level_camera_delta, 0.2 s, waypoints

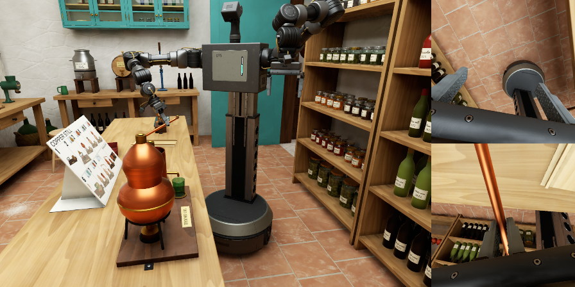R -277 374 1445, 48 87 -12, -27 28 92, 13. L 272 155 1060, 0 100 0, -90 0 43, 110. Base. Camera 542, 0 33 95, 100 1 0

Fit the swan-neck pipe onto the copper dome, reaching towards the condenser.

R509472476488494486487 L500500500 B500500500
